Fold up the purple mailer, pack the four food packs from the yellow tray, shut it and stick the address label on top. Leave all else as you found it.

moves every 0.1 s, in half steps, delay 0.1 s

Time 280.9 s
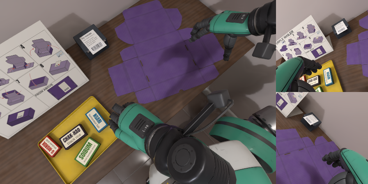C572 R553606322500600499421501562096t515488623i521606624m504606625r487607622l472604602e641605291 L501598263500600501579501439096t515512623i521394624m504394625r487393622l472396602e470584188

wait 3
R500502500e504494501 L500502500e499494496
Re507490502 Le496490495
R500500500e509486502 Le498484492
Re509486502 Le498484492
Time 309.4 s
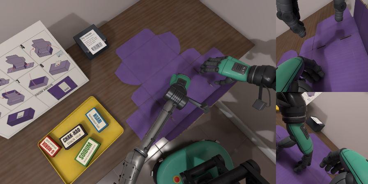C572 R568645313474595517420469551063t515508624i521586626m504586625r488587622l473588609e662637245 L542666308500600501456501410059t515492624i521418625m504418625r488415622l473413609e487601216

R499504504
hold
hold
L483482491497490497500
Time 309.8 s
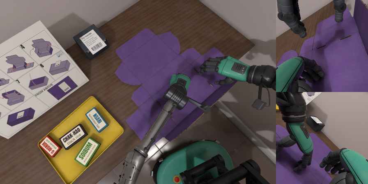C572 R568646313474595517420469551063t515508624i521586626m504586625r488587622l473588609e662637245 L542666308500600501456501410059t515492624i521418625m504418625r488415622l473413609e487601216

L467440487495480491500i500498501m500498501
L450424492497464482500t500501500i500498500m500499500r500499500l500499500
R497500497 L441442490495452476500t500502500i500497500m500498500r500498500l500498500
R490518488501492504500 L436466490495444474500m500498500l500498500
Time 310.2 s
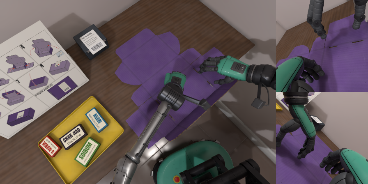C572 R568646314474595517420469551063t515508624i521586626m504586625r488587622l473588609e662637245 L535656306508600499472501404060t515491624i521416625m504415625r488415622l473413609e483598212

R482536480502486506500 L435474492495442474500t500502500e477490457
R478548475502482506500 L436480494492442473500r500499500
R478548475504482505500 L436480494492444473500
R480550475504482505500 L437480491492444473500
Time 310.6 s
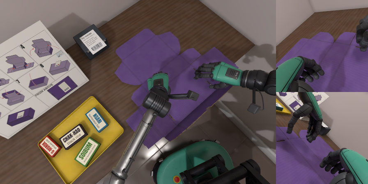C572 R563654309469594515416466541063t515508624i521586626m504586625r488587622l473588609e663637243 L522650304529596503516498401064t515493624i521414625m504414625r488413622l472411609e477596201

R481548478502484506500 L437478491495444474500
R489544484501488504500 L437478491495444474500
R496540493 L437480491493444475500
R501526496 L439480491492444473500
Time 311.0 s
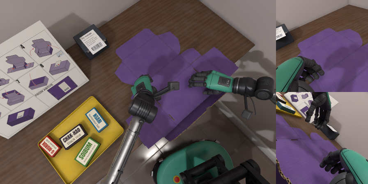C572 R561663306465593513413463533063t515508624i521586626m504586625r488587622l473588609e665636242 L509645303543589514552488415064t515493624i521414625m504414625r488413622l472411609e474595194

L439480491492444473500
L440484495494444473500e491488484
L442486500495444474500
Rt501498500 L445490506493444475500
